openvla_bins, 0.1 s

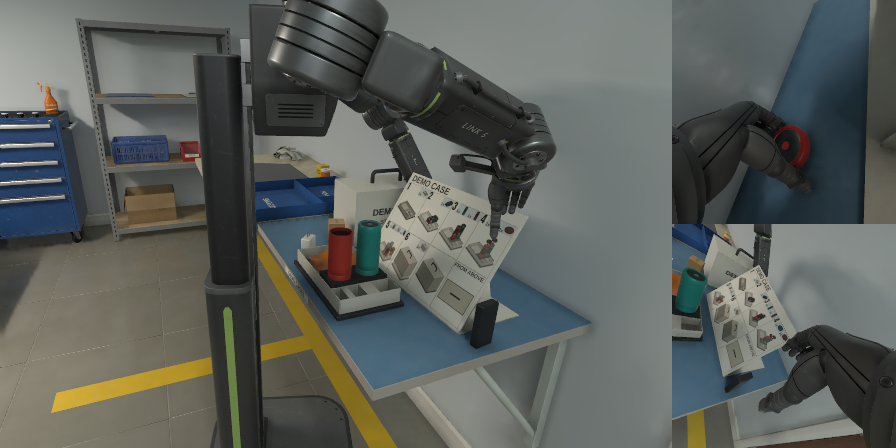R 273 -8 703, 4 86 51, 39 -48 78, 72, tips 12 -3 105, 17 81 105, 3 81 105, -10 81 102, -23 82 89. L 367 83 1336, -4 93 36, -95 -15 29, 78, tips 13 6 104, 17 -82 106, 3 -86 105, -11 -86 102, -23 -85 87. Base. Camera 1357, 3 -93 -36

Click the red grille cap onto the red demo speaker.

128 128 128 128 128 128 226 128 128 128 128 128 128 128 128 128 128 128 128 128 128 128 128 128 128 128 128 128 240 128 126 128 128 129 128 128 130 128 128 130 128 128 130 129 128 128 128
